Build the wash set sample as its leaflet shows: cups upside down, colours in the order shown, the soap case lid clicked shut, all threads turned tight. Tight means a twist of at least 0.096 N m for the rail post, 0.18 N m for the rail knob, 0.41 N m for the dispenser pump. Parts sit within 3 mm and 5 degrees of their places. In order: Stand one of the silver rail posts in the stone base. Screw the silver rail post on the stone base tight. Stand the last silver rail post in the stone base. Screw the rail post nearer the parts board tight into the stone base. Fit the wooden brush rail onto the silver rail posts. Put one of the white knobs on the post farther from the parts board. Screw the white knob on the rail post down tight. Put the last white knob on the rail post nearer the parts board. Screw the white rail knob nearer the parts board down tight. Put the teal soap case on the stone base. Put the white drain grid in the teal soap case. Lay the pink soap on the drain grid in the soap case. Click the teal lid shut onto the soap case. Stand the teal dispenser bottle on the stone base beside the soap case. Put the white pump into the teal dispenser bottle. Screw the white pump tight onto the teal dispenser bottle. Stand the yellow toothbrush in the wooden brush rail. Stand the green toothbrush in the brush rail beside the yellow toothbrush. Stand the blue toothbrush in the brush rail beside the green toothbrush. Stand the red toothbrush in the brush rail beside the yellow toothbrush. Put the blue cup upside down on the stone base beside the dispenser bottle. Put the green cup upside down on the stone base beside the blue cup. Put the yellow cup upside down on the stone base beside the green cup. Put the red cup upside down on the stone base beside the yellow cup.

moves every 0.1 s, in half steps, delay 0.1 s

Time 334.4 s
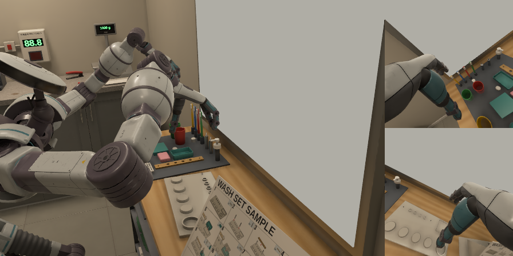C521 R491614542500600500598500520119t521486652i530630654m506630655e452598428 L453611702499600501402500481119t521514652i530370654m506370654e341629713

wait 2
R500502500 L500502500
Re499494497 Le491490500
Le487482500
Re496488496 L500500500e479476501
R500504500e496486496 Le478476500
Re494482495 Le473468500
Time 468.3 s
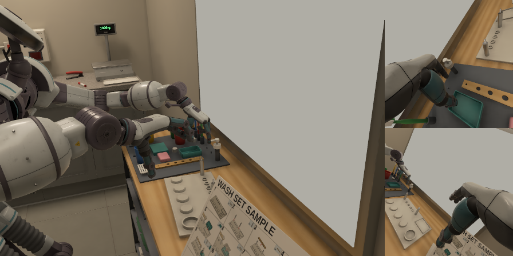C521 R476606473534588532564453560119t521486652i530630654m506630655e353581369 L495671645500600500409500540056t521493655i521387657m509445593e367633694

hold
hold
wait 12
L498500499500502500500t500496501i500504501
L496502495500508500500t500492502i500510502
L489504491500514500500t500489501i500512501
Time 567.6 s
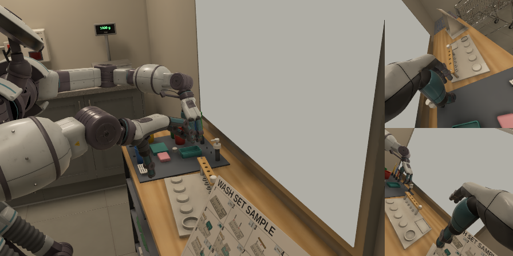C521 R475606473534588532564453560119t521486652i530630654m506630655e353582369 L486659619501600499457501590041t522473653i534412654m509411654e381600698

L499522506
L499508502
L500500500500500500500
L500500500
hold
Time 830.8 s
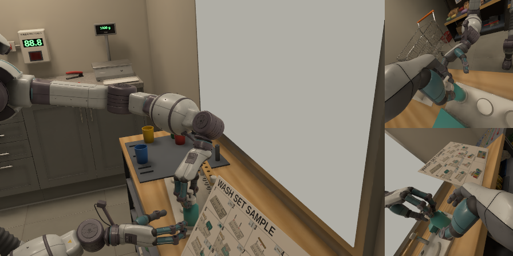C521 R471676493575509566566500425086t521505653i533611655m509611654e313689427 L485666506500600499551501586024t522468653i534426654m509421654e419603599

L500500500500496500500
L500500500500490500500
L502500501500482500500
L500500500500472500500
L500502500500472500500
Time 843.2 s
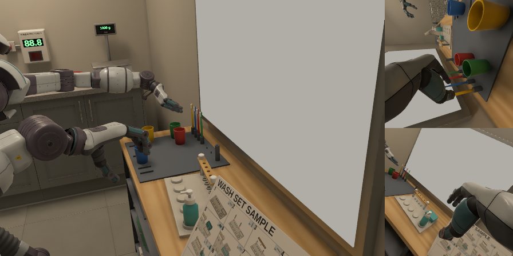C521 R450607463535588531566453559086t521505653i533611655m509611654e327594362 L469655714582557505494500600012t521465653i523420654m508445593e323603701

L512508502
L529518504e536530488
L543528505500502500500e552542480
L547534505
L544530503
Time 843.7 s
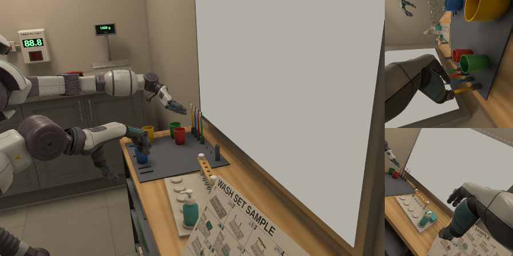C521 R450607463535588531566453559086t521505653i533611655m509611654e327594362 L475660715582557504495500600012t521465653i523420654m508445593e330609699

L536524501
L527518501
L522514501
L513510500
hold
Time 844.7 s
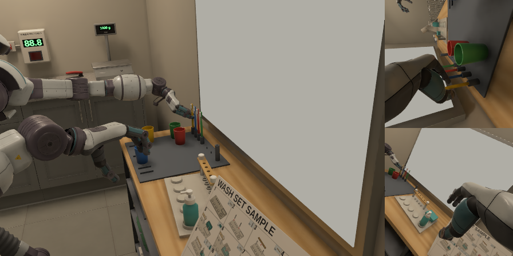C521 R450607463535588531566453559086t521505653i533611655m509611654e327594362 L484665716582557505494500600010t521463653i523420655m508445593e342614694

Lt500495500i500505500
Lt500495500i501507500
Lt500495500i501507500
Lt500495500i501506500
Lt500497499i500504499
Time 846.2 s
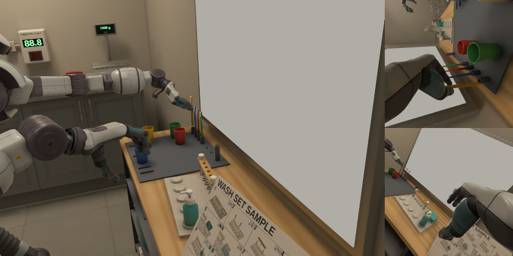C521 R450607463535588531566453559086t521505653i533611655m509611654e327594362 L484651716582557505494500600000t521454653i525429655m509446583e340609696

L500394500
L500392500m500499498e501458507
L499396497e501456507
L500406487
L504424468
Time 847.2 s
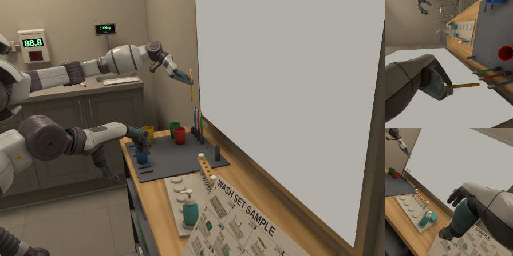C521 R450607463535588531566453559086t521505653i533611655m509611654e327594362 L486614695582558503496501600000t520454653i524429655m509444579e337595699

L510502392496504498500
L509500394t504483494e503502499
L511500395498504499500e508496498
L511498395498504499500e514498496
L510500392498504499500e519502494
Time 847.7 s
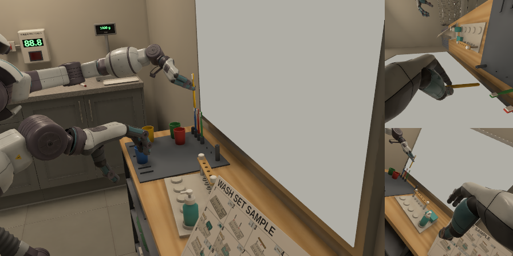C521 R450607463535588531566453559086t521505653i533611655m509611654e327593362 L489614666582557500498502600000t521454653i524429655m509444579e337596699

L509500394498504499500e523506492
L511498395496504498500e528502490
L511498395
L509500394498504499500
L510500392e540498485
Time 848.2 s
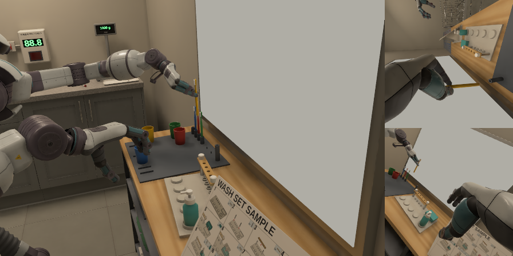C521 R450607463535588531566453559086t521505653i533611655m509611654e327593362 L491614636582556497500504600000t521454653i524429655m509444579e344596697

L511500395497502501500e543494482
L509498394497504501500e544496481
L509500394498504499500e545496479
L509500394t505484495e549496476
L510498392498502499500e554496472
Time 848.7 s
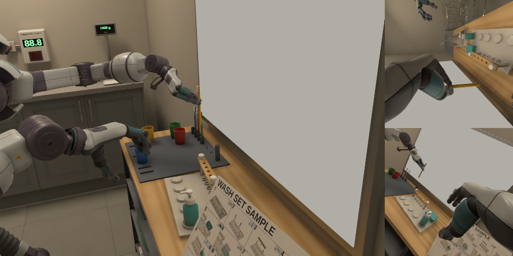C521 R450607463535588531566453559086t521505653i533611655m509611654e327594362 L494614607582557494503505600000t521454653i524429655m509444579e356595692

L510500392498504499500e555494468
L509500394498504499500e554492467
L509510403
L508524416498502499500
L505552444
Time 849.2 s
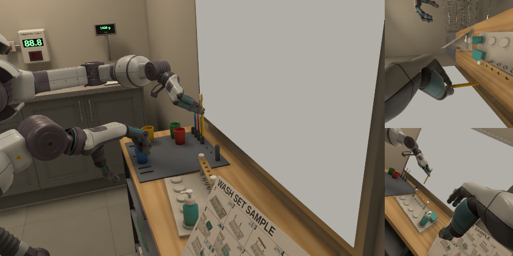C521 R450607463535588531566453559086t521505653i533611655m509611654e327593362 L497615579582556492505507600000t522454653i524429655m509444579e370593683

L502578471e508532489
L500586491e497534496
L500578500e495534497
L499562502e494528499
L500540500
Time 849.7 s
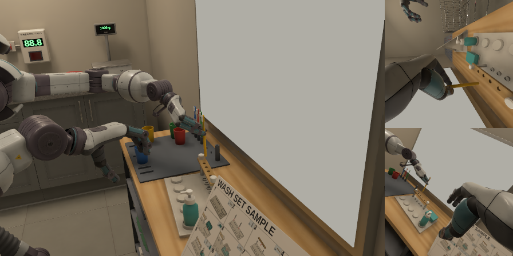C521 R450607463535588531566453559086t521505653i533611655m509611654e327593362 L497635573582556491506507600000t522454653i524429655m509444579e374602679

L500522500
hold
hold
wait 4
L500502500
L500506500499500502500
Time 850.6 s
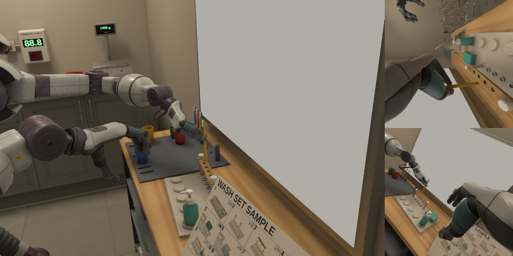C521 R450607463535588531566453559086t521505653i533611655m509611654e327593362 L497639573582556491506507600000t522454653i524429655m509444579e373604679

L502510501
L502510501
L502510501499500502500
L502512501
L502512501
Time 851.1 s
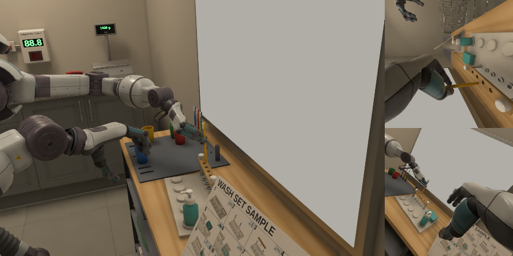C521 R450607463535588531566453559086t521505653i533611655m509611654e327593362 L498641573582557491506508600000t522454653i524429655m509444579e373605679

L501510498
L501510498499500502500
L500512500
L500510500
L500510500
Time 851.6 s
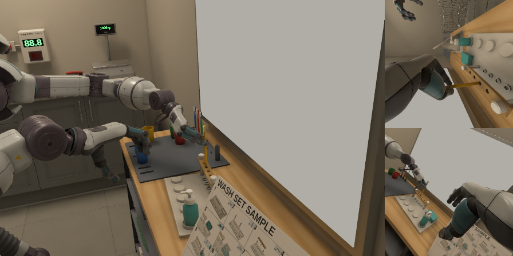C521 R450607463535588531566453559086t521505653i533611655m509611654e327593362 L498644573581558490506509599000t522454653i524429655m509444579e374607678

L500510500
L500510500
L500510500
L500512500
L500512500
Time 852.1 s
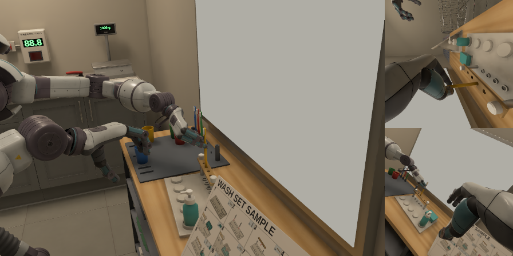C521 R450607463535588531566453559086t521505653i533611655m509611654e327593362 L498647573581558490506509599000t522454653i524429655m509444579e373608678

L500512500
L500510500
L500510500
L500510500
L500512500e502498501
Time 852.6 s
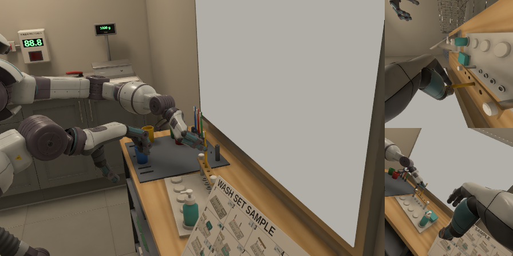C521 R450607463535588531566453559086t521505653i533611655m509611654e327593362 L498650573581558490506509599000t522454653i524429655m509444579e373610678

L500510500
L500510500
L500510500
L500512500
L500510500
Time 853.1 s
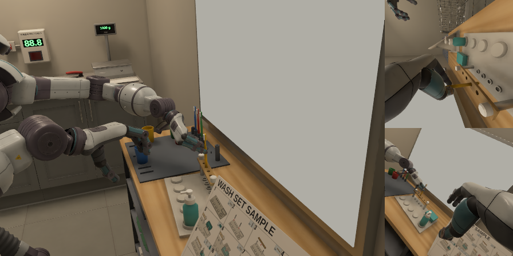C521 R450607463535588531566453559086t521505653i533611655m509611654e327594362 L498653573581558490506509599000t522454653i524429655m509444579e373610677

L500510500
L500512500
L498512499
L498512499
L500510500
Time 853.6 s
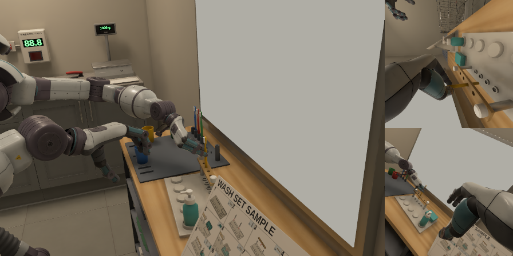C521 R450607463535588531566453559086t521505653i533611655m509611654e327594362 L498656573581558490506509599000t522454653i524429655m509444579e373612677

L500510500
L500512500
L500512500
L500510500
L501510503
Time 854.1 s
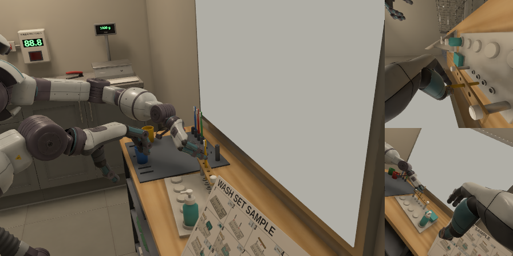C521 R450607463535588531566453559086t521505653i533611655m509611654e327594362 L498659573581558490506509599000t522454653i524429655m509444579e373613677

L501510503
L500510500
L500510500
L500512500
L500512500
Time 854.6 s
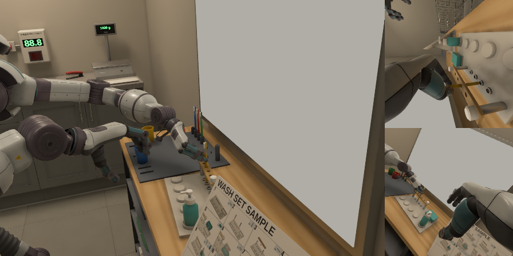C521 R450607463535588531566453559086t521505653i533611655m509611654e327594362 L498662573581558490506509599000t522454653i524429655m509444579e373615676

L498512499
L500510500
L500508500
hold
hold
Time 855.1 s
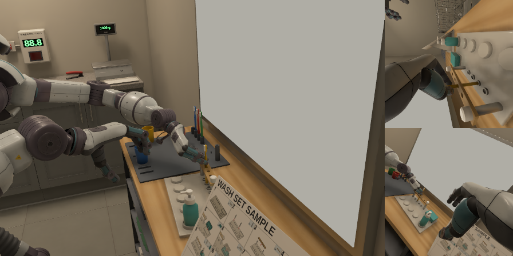C521 R450607463535588531566453559086t521505653i533611655m509611654e327594362 L498664573581558490506509599000t522454653i524429655m509444579e373616676

Lt502492497i501509497
Lt501500500i500501500
Lt500501500i500499500
hold
Lt501500500i500499500
Lt501501500
Lt500505500i499495500m500500501
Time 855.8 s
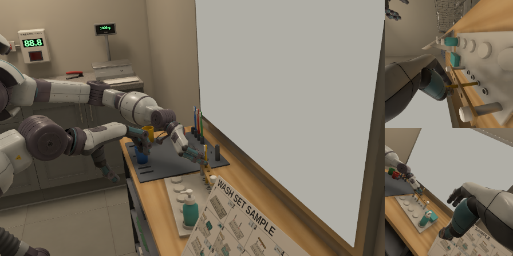C521 R450607463535588531566453559086t521505653i533611655m509611654e327594362 L498665573581558490506509599000t521456653i524427656m509444579e373616676

Lt500507500i499494499m500499504
Lt500505500i500496499m500500506
Lt500502500m500501510
hold
Lm500499504
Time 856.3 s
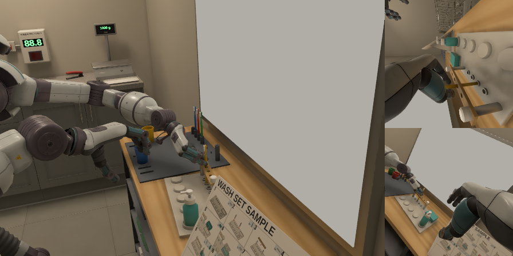C521 R450607463535588531566453559086t521505653i533611655m509611654e327594362 L498665573581558490506509599008t521462653i524422655m509445588e373616676

L496498500m500500503
L486496501
L475490505e485486515
L462486507m500500501
L462484516500496500500
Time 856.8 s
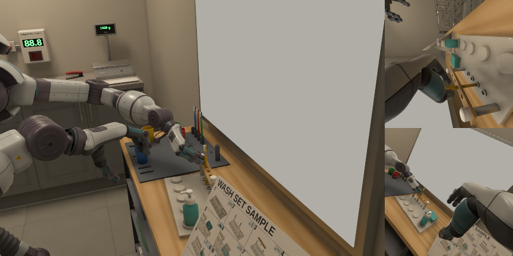C521 R450607463535588531566453559086t521505653i533611655m509611654e327594362 L494663574581558490506509599008t521462653i524422655m509445592e371615678

L471492532502488501500m500500501
L487490550502480501500
L498492567502472501500
L503492579502466501500
L504490586502462501500
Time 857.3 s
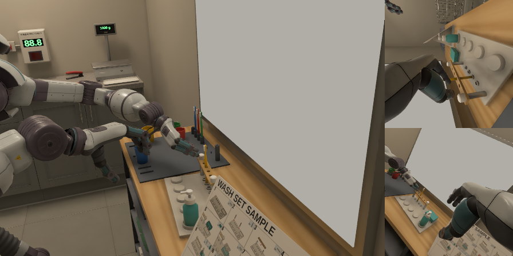C521 R450607463535588531566453559086t521505653i533611655m509611654e327593362 L489660587581558505489507599008t521462653i524422655m509445593e361617684

L506490587502462501500
L506492587503462499500
L504492586503462499500
L504492586502460501500
L506490587504460502500
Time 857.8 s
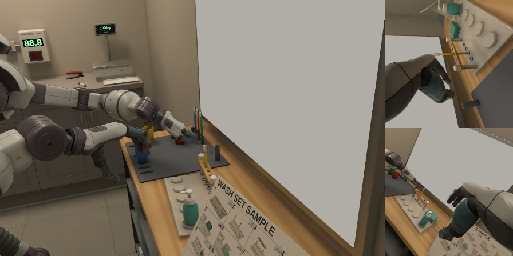C521 R450607463535588531566453559086t521505653i533611655m509611654e327594362 L490658612574559533456505589008t521462653i524422655m509445593e351626686

L507490585504462500500
L507490585504462500500e496506498
L507492585504462502500e501502498
L507490585504462502500e506504497
L507492585504462502500e510506494
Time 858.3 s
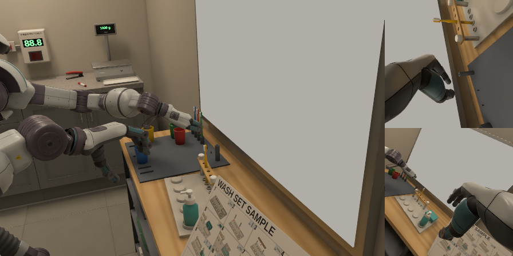C521 R450607463535588531566453559086t521505653i533611655m509611654e327593362 L491655636557559558427503569008t521462653i524422655m509445593e348628686

L508490583504462502500e513504493
L509488582504462502500e516502491
L507490576504466502500e516502491
L505490564504472502500e515500492
L502494547502478501500e513500493
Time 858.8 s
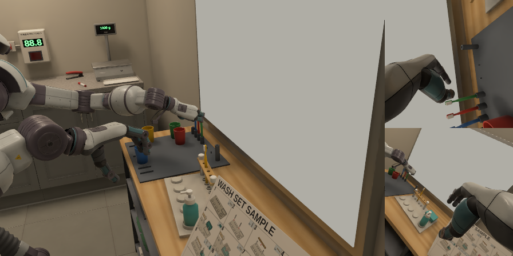C521 R450607463535588531566453559086t521505653i533611655m509611654e327594362 L492652660534558574409501541008t521462653i524422655m509445593e351629684

L503502529502486501500
L503514515502492501500
L502526505
L502524501
L500512500
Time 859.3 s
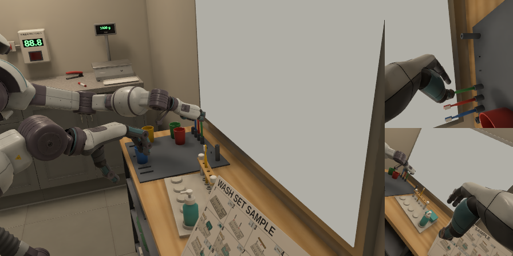C521 R450607463535588531566453559086t521505653i533611655m509611654e327593362 L492655666526557578405500532008t521462653i524422655m509445593e353630682

hold
hold
hold
hold
L505510512t500503500i499497500
L510520524
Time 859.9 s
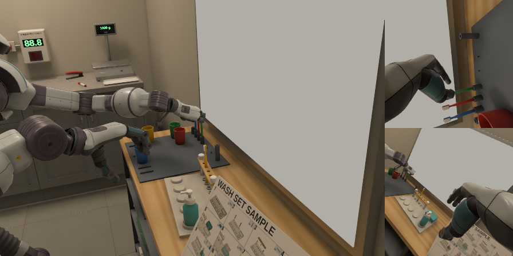C521 R450607463535588531566453559086t521505653i533611655m509611654e327593362 L492656666526557578405500532008t521462653i524422655m509445593e353631682

L514528533t500502500
L516528538
L514526537
L511522531
L509520525
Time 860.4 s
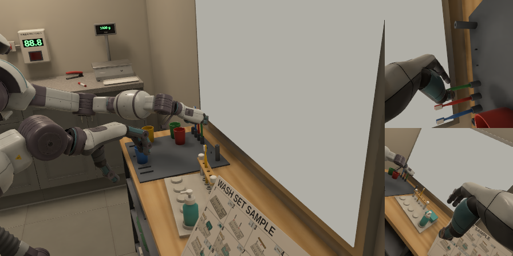C521 R450607463535588531566453559086t521505653i533611655m509611654e327593362 L496663675526557578405499532012t521465653i523419655m509445593e353632682

L508516520
L503508511
hold
hold
hold
Lt500496500i500502500
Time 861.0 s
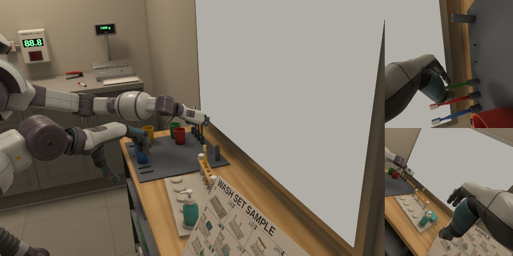C521 R450607463535588531566453559086t521505653i533611655m509611654e327593362 L497665678526557578405500532012t521465653i523419655m509445593e352632682

Lt500494500i500504500
hold
Lt500495500i500504500
Lt500496500i500504500
Lt500496500i500504500
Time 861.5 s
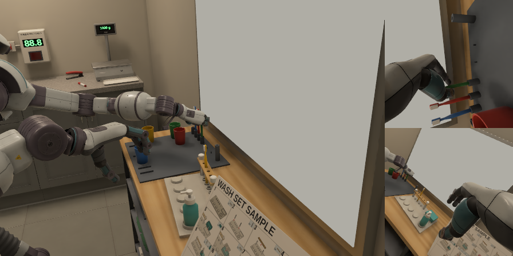C521 R450607463535588531566453559086t521505653i533611655m509611654e327593362 L497665678526557578405500532003t521458653i524424655m509445593e352632682

Lt500495500i501505500
Lt500495500i501505500
Lt500497499i500503499
Lt501491497i501509497m500500497
Lt502485494i503514494m500501496
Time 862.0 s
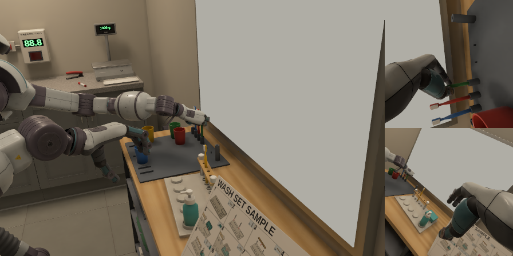C521 R450607463535588531566453559086t521505653i533611655m509611654e327593362 L497665678526557578405500532000t521455654i524427655m509445593e352632682

Lt502484494i503515494
L500494500t502484494i503516494m500500496
L500484500i502516495m500500496
L500470500t501485495m500500496e502484508
L500454500m500500496e504478509
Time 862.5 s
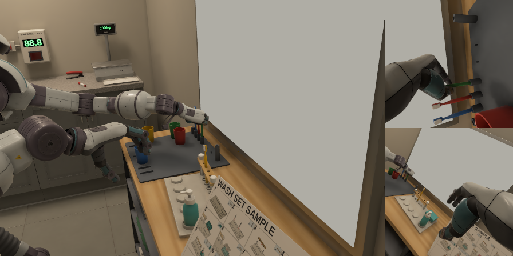C521 R450607463535588531566453559086t521505653i533611655m509611654e327593362 L497663678526557578405500532000t522453653i525427655m509446586e352632682

L500434500e506472510
L498412499m500500496e508466511
L498398499e512462511
L498390499t502485495m500499497e516458508
L500388500e517458507
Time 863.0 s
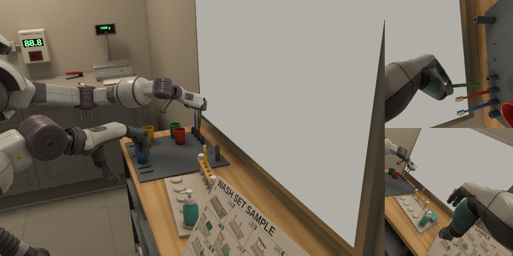C521 R450607463535588531566453559086t521505653i533611655m509611654e327594362 L497641678527557578405500533000t521453653i524428655m509446581e354624685

L500386500e518458505
L498394495e521460502
L500400487498500499500e523464499
L501422464e530476491
L501452435e534490482
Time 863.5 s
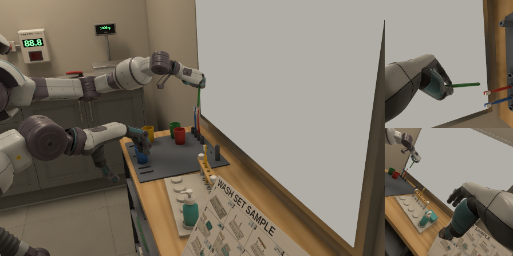C521 R450607463535588531566453559086t521505653i533611655m509611654e327594362 L497613676527557577406501533000t521453653i524428655m509445580e359613686

L503480409501502498500e538502475
L505494394e544510469
L505500389498502499500e547512464
L504500386498502499500e548512460
L503498388499502497500t503485495m500499499e550510457
